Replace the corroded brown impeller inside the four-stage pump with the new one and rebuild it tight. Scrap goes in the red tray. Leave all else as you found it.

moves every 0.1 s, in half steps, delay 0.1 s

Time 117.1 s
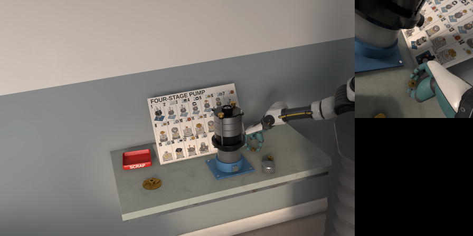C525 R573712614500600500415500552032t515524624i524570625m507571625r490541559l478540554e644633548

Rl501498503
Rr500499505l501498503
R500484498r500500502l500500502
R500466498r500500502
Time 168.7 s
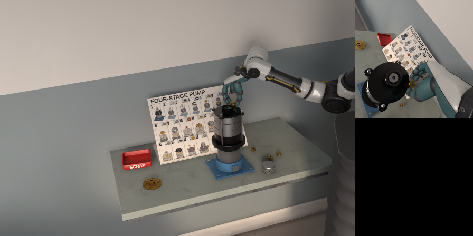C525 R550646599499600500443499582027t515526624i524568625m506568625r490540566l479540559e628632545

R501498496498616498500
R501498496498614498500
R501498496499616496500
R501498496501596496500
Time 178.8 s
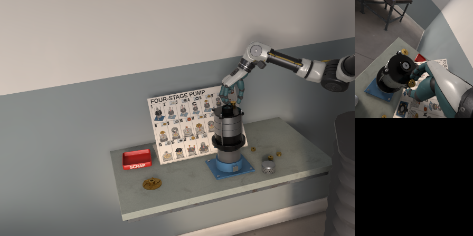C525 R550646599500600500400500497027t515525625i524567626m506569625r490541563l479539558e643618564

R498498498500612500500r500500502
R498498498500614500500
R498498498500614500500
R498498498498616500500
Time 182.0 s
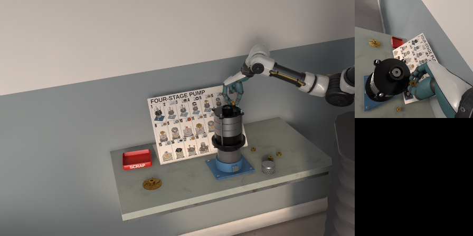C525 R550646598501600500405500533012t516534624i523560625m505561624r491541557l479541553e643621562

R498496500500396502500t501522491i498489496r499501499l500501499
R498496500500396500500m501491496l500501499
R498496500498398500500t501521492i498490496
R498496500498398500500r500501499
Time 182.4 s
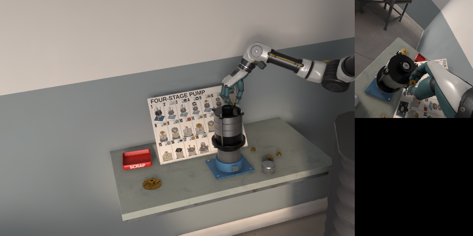C525 R550646599500600501407501464012t515533624i523560625m506561625r490542556l478542551e634613566

R498496500500398500500
R498496498500410502500t501522491i498489496
R499494496498444500500
R499494496498478500500t500524490i498487495m499489495
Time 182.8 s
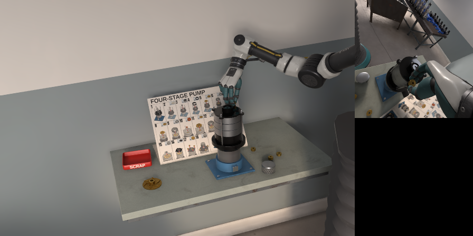C525 R550646599499600500445500416012t515533624i523560625m506561625r490543556l478542551e614606564

Rt500525490
hold
Rt500523491i498488496
R499496494500498500500t500510497i499495499m500495498
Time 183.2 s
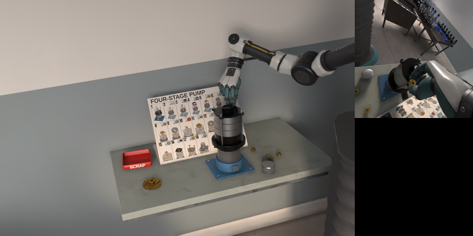C525 R550646599500600500449499414012t515534624i524560625m506561625r490543556l478542551e613605564

Rt501500500i500501500m500501500
R499494496500502500500t501498500i500503500m500503500
R499494496500510500500t500496500i500505500m500505500
R500496498500538500500t500495499i500507500m500506500r500499502l500499501
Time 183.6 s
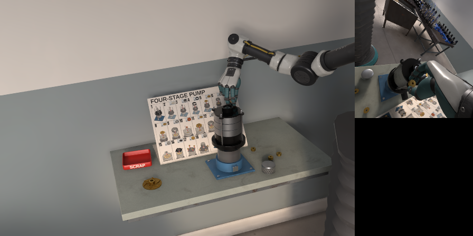C525 R550646599499600500449500414017t516530624i524562625m506563625r490543556l478542551e614605564

R502498498500572498500t499495500m501504501r500498506l501498505
R505496497500596500500i500503500r500499504l500499503
R505494495500602502500t500499500r500498504l501498506
R503494494500602502500r500499505
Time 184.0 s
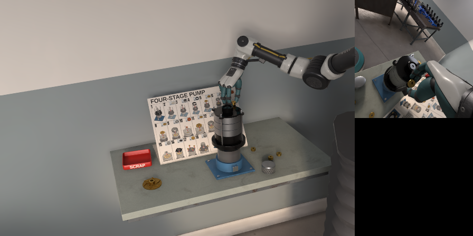C525 R550646599500600500415500448028t515525624i524568625m506568625r490541560l478540555e634613567

R501496496500602500500t500501500
R497498495500606500500r500501503l500500502
R497498495500608502500r500500502
R499498496500610502500l500500501
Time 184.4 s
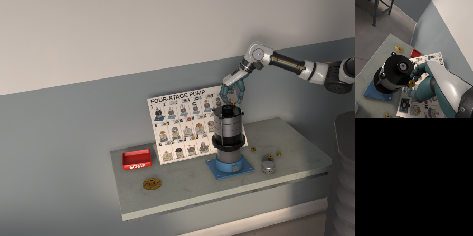C525 R550646599500600500401500515027t515526624i524568625m507568625r490540565l479539559e643620562

R500498498500614500500r500500501
R500498498498616500500
R500498498498616498500
R500498498498616498500
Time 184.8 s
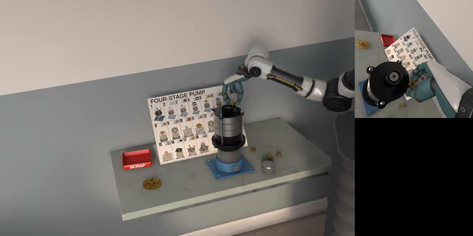C525 R550646599498600499438499579027t515526624i524568625m507568625r490540566l479539559e630631546

R499500496501614496500
R499500496501614496500
R501498496498614498500
R501496496498604498500
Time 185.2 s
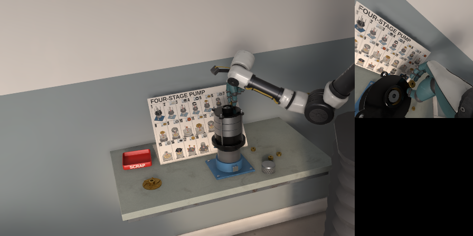C525 R550646599499600500511500599027t515526624i524568625m507568625r490540566l479539559e609629536

R501496496500566498500
R501496494500528498500
hold
hold
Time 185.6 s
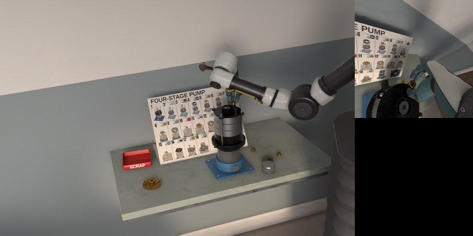C525 R550646599499600500548500588027t515526624i524568625m507568625r490540566l479539559e602624535

Rm500498499
R500496498500502500500t500504500i499496500m500495499
Rm500495500
Rt500504500m500496500
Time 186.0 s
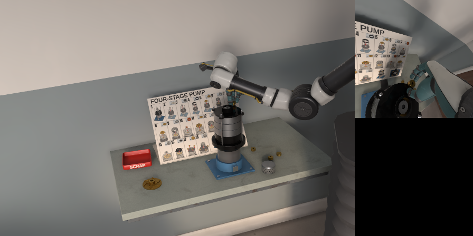C525 R550646599499600500549500587023t515528624i524566625m507565625r490540566l479539559e602624535

R501496496500498500500t500504500i500496500m500496500
R501496496500490500500
R501498496500478500500t500499500i500496500m500501500
R502498498500446500500t500504499i500499500m500497499
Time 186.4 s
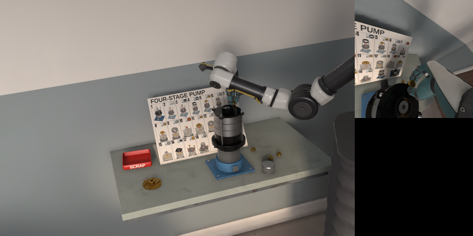C525 R550646599499600500545500589016t515531624i524562625m507562626r490540566l479539559e603625535

R502498498500414500500t501515495i499495498m499492497r500500497l500501498
R502496498500392500500t501520493i499493497m499490496l501500497
R502496498502388500500t501522492i499492497m499490496r500500497
R502494498502386500500t501523491i499491496m500489495r500500497l501501498
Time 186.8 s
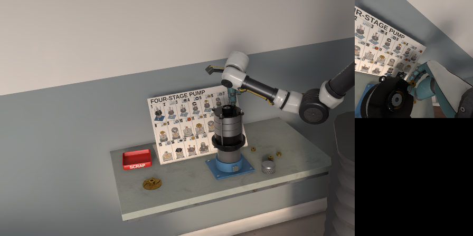C525 R550646599500600499490501599013t517533624i523560624m506561625r490540564l479539557e619632539

R502494498502386502500t501525490i498490496m500488494r500500497l501500498
R502494500500386502500l500500498
R502494498500386502500t500525490r500500497l500500498
R500494498500388500500m499489495l500500498
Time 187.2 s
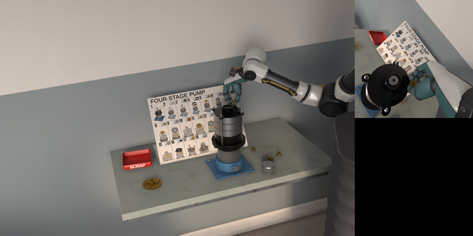C525 R550646598500600500423500564012t517533624i523560624m506560624r490540561l479539555e639627555

R500494498500392500500
R500494500500394502500t499524490m499488495r500501498l500501498
R500494500498396502500
R500494500498398502500
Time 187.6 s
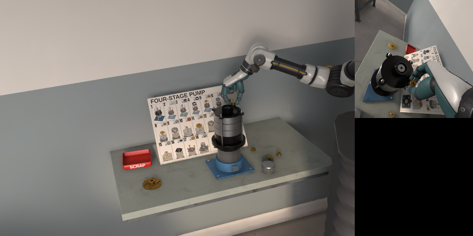C525 R550646598500600501400500497012t517533624i523560624m506561625r491541558l479540553e641616565

R498494500500398500500r499501499l500501499
R498496500500398500500
R498496500500398500500
R498494500498410502500t498524490r500501499
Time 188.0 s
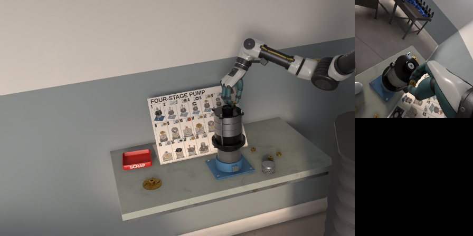C525 R550646599500600501424501435012t517534623i523561624m506561625r490541557l478541552e623610566

R498494498498444500500
hold
hold
hold
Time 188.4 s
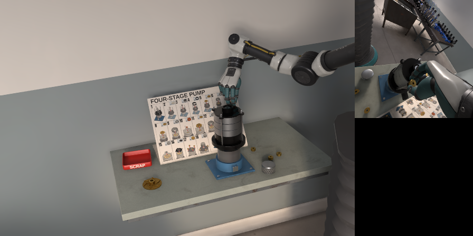C525 R550646599500600500450500414012t517534623i523561624m506561625r490542556l478541551e613605564

R499494496500500500500t498516495i499493498m500492497
Rt500504499i500498499m500498499
R497494495500504500500t500499500i500502500m500501500
R498494498500516500500t500497500i500504500m500504500
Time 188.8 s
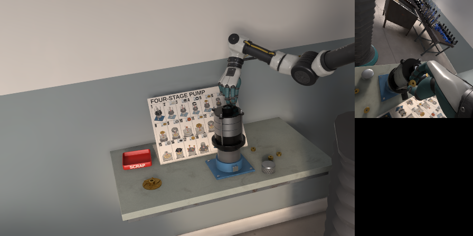C525 R550646599500600500449500414015t517531624i523561624m506561625r490542556l478541551e613605564

R500496498500550500500t499497499i500505500m500505500
R502496498500582500500
R505496497500600500500i500499500
R503494494500602500500t500498500i500499500m500501500r500499502l500499502
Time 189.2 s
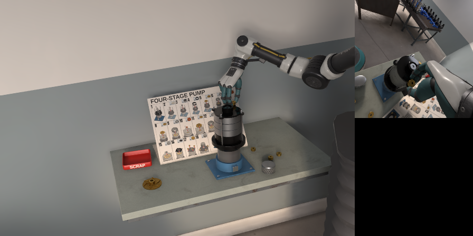C525 R550646599500600501417500445022t517529623i523566624m506566625r490542556l478541551e630612566

R501496494498604500500t499498501i500501501m500501500r500499504
R499496494498602502500t499498501l500498505
R499498496500604502500i500503501r500499506l500499503
R498498498500610500500m501501500
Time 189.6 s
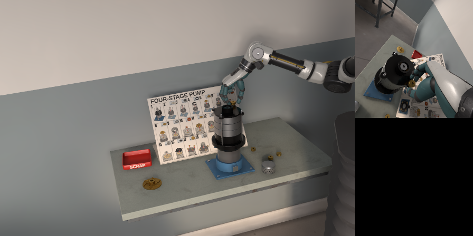C525 R550646599500600500401500510025t516526624i523567625m506567625r490541561l478540555e643618564

R498498498500614500500r500499505l501500502
R500498498500614500500r500500502
R500498498500616500500r500500502
R500498498500616498500l500500502
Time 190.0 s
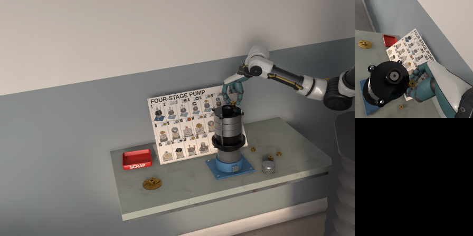C525 R550645599499600500435499576026t516526624i523567625m507568625r490540565l479539557e634630549

R499498496498616498500
R499498496499614496500
R501498496499614496500l500500501
R501498496498614498500
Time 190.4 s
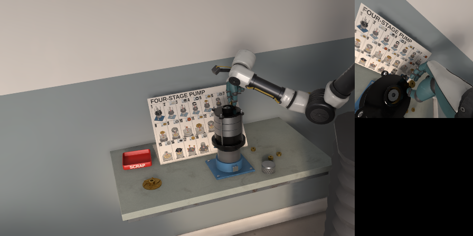C525 R550646599499600500506500600026t516526624i523568625m507568625r490540566l478539559e612630537

R501498496500596498500
R501496496500554498500
hold
hold
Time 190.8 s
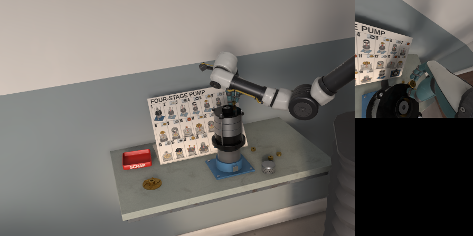C525 R550646599499600500548500588026t516526624i523568625m507568625r490540566l478539559e602624535

hold
R501498496500502500500t499504500i501495500m500496500
Rm500495500
Ri500495500
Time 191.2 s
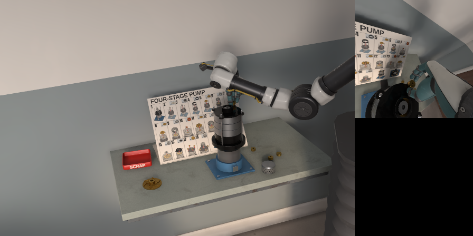C525 R550646599499600500549500587021t515529624i524564625m507565625r490540566l478539559e602624535

R500496498500498500500t500504500i500495500m500495500
R503494496500490500500
R503494496500478500500t501500500i500499500m499500500
R502496498500446500500t501507498i499497498m499498498r500500499l501500499
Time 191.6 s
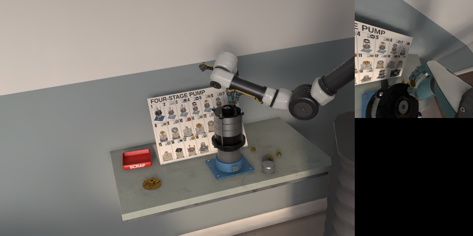C525 R550646599499600500543500590017t515530625i524561626m507562626r490540566l478539559e603625535

R500496498500412500500t501514495i498493497m499494497r500500497l501500497
R502496498500392500500t501518494i498491497m500492497
R502496498502388500500r500500497
R502496498502386500500t499516495r500500497l500500498
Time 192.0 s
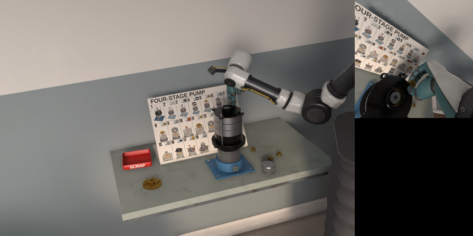C525 R550646599500600500479500598013t517532624i523560625m506560624r490540563l479539557e619632539

R502496498500388500500l500500498
R500496498500386500500r500500497l500500498
R500496498500388502500i499492497r500500497l500501498
R500496498500388502500
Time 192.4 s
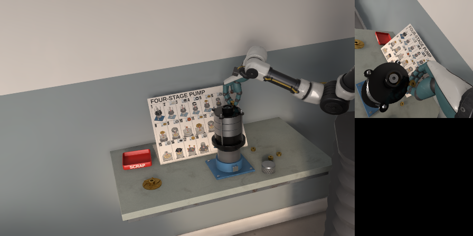C525 R550646599501600501418500557013t517532624i523560625m506560624r490540560l479540554e638627554

R500496498498392502500t498516494r500501497l500501498
R500496498498394500500
R500496500498396502500
R500496500500396502500t498515495r499501499l500501499
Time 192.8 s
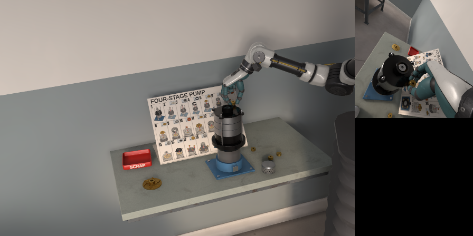C525 R550646599501600500401501488013t516532624i524560625m506561625r490541557l478541552e641616565

R500496500500398502500
R500496500500400500500
R498496500500400500500r500502499l500500499
R498496498498410500500
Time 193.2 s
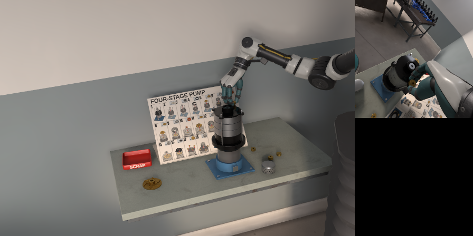C525 R550646599499600501430500429012t516533623i524560625m506561625r490542556l478542551e623610566

R499494496498444500500
hold
hold
R501496496500500498500t498514496i499493498
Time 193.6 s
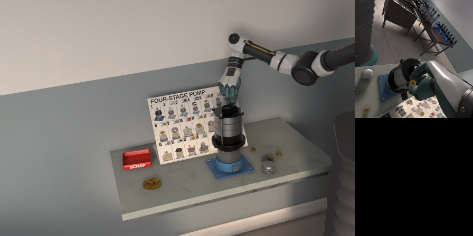C525 R550646599499600500450499414013t516533624i524560625m506561625r490543556l478542551e613605564

Rt499506498i499497499m500497499
R499496496500504498500t500499500i500501500m500501500
R498494498500516500500t500498500i500503500m500503500
R500496498500548500500t500496500i500505500m500505500
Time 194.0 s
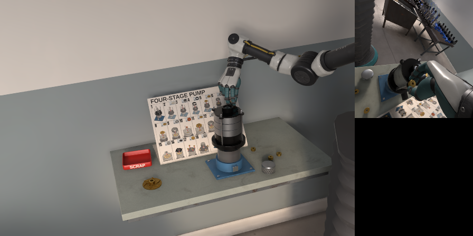C525 R550646599500600500447500415017t516530624i524561625m506562625r490543556l478542551e614606564

R502496498500580500500
R505496497500600500500
R505494495500604500500i500502500m500502500r500499502l500499501
R501496494500604500500i500502500r500497503l501497503
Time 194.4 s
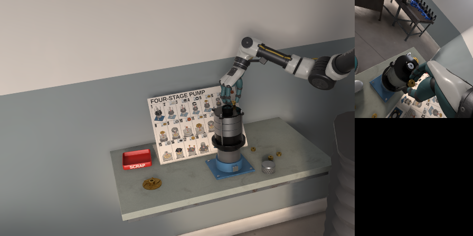C525 R550646599500600500408501460023t516527624i524565625m506566625r490543556l478541551e635613567

R499498494500604502500t499499500m500502500r500499505l501498505
R499498496500604502500r500499503
R499498496500608502500i500501501r500501505
R498498498500612500500r500499505l500501503
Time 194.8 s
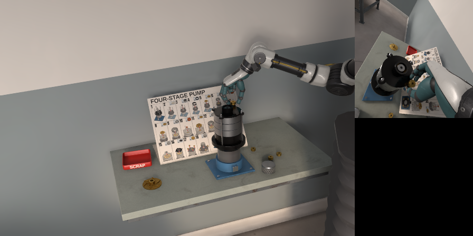C525 R550645599500600500404500529026t515527624i524567625m506568625r490541561l478539556e643621561

R498498498500614500500r500499505
R500498498498616500500l500500503
R500498498498614498500
R500498498498616498500
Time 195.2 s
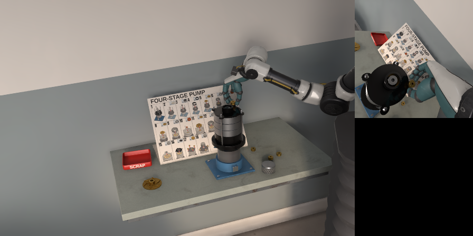C525 R550645599498600499451500587026t515526624i524568626m506568625r490540566l478540559e628631545

R499498496499616496500
R499498496499614496500
R499498496498614498500
R501498496500594498500
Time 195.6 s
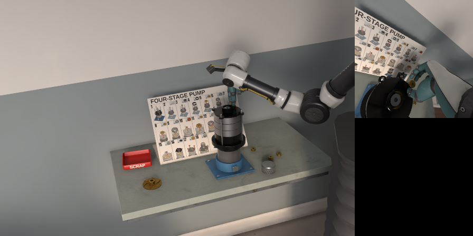C525 R550646599499600500526501597026t515526624i524568626m506568625r490540566l478539559e607628536

R503496494500554498500
hold
hold
hold
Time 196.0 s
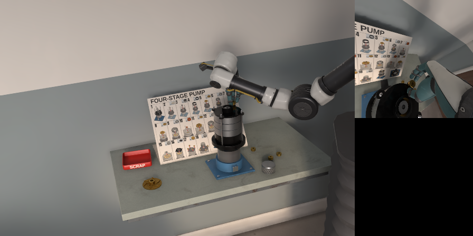C525 R550645599499600500548500588026t515526624i524568626m506568625r490540566l478539559e602624535

R500498498500502500500t500503501i500493500m500496501
R498498498
Rt500504500i500493499m500496500
R501496496500498500500t500505500m500494500
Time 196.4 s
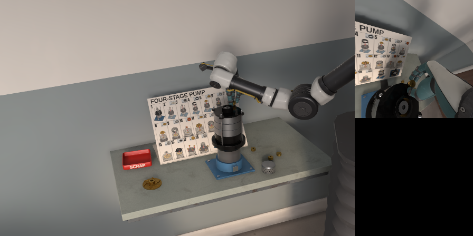C525 R550646599499600500549500587019t515529625i524561626m506564626r490540566l478539559e602624535

R503494496500490500500t500503499i499497499m500498499
R503494496500478500500t501508498i499495499m500497499r500500498l501500499
R502496498500446500500t501512496i498492498m500495497r500500497l501500497
R502496498500412500500
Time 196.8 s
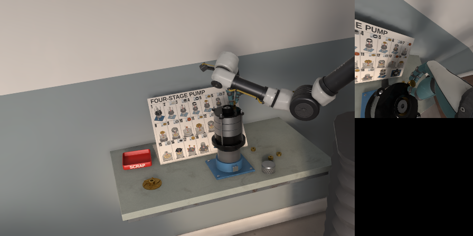C525 R550646599500600499534501594014t516532624i524560626m506562625r490540565l479539558e605626535

R502496498502392500500t500512497i499492498m500494498r500500497
R502496498502388500500t500513496r500500497l501500498
R502496498500386500500t500515495i499491497m500494498l501501498
R500496498500386500500t501517494m500493497r500500497l500501498
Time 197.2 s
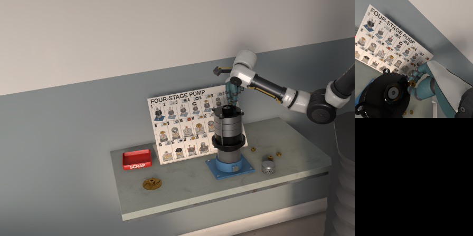C525 R550646599500600500461500592013t516532624i524559626m506561625r490540561l479540555e624632542

R500496498500388502500t501518494i498491496r500500497l500500498
R500496498500388502500l500500498
R500496498500388502500r500501498l500501498
R500496498500392502500
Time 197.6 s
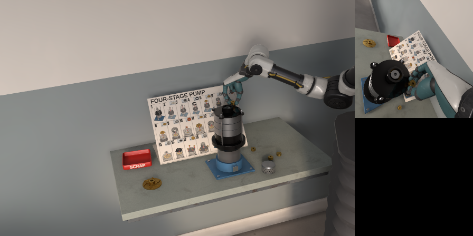C525 R550646599500600500409500541012t515532624i525559625m506561625r490540558l479540553e641624558

R500496498498394500500
R500494498498396500500r499501499l500501499
R500494498498398502500
R500496500500398502500
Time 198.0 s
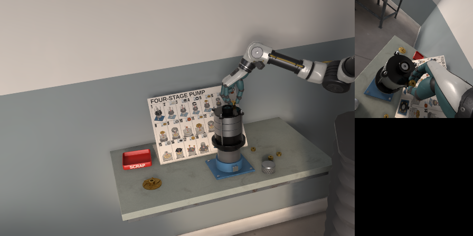C525 R550646599501600500404501472012t515532624i525559625m506561625r490541557l478542551e638614566

R500496500500398502500r500501499
R498496498500400500500
R499496496500410500500
R499494496500444500500
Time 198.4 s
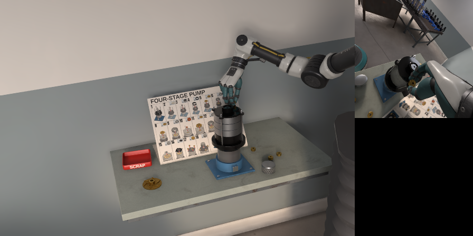C525 R550646599499600500441499419012t515533624i525559625m507561625r490542556l478542551e617607565

R501494496
hold
hold
R501490496502508498500
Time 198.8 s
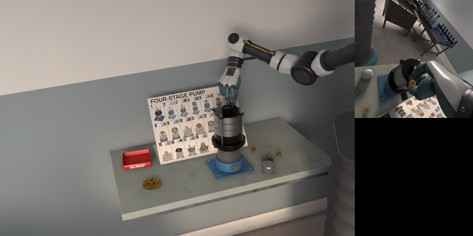C525 R550645599499600499450499413012t515533624i525559625m507561625r490542556l478542551e613605564

R501486496502512498500t501514496i498492498m499494498r500501499
R501486496500510500500t501512496i498493498m499495498
hold
hold
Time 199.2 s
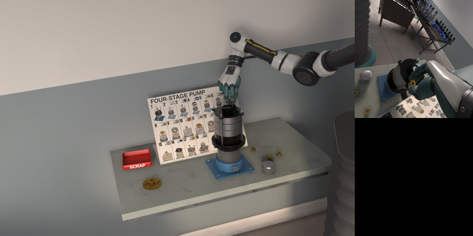C525 R550644599500600499445499416013t515532624i524559625m506561625r490543556l478542551e615606565

Rt501514495i498492497
Rt501515495i498491497m500494497
R501490496502508500500t501517495i498490497m500493497
R500480498502520500500
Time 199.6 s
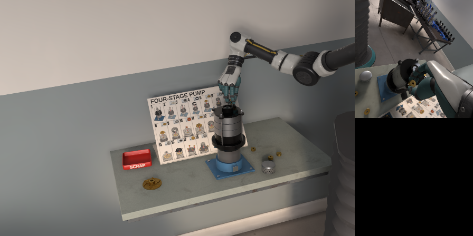C525 R550644599500600500444500417012t515532624i524559625m506561625r490543556l478542551e616606565

R511462494500516500500
R531444488500492500500
R561452477500466500500t502513496i498492497m500495498
R594478467500448500500t502511497i498493498m500496499
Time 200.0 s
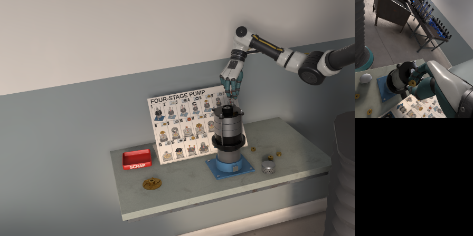C525 R555636597499600500446500416012t514533624i524559626m506561625r490543556l478542551e623606568

R611520462500458500500t502512496i498493497m500496498
R607550464500482500500t502513496i498492497m500495498
R590572468498512500500
R559588477498544500500t502515495i498491496m500494497
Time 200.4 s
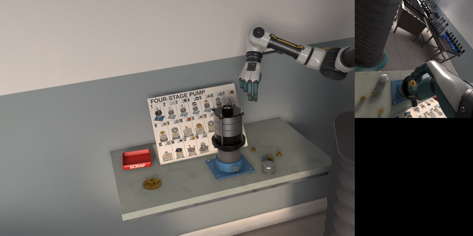C525 R574644591499600501459500409012t515532624i524559625m506561625r490543556l478542551e648605574

R534598484498570500500t502516494i498490496m500493497
R514602491498584500500
R505602495500588500500
R502604498500592502500
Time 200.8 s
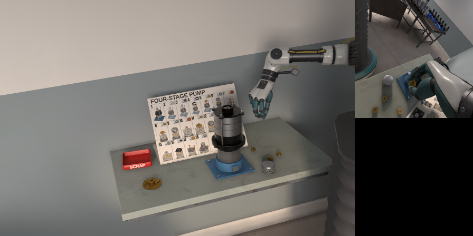C525 R579663588501600500420500440012t515533624i524559625m506561625r490543556l478542551e668599574

R502604498502592502500
R505602497502590502500
R503598496502586502500
R502596498502584500500
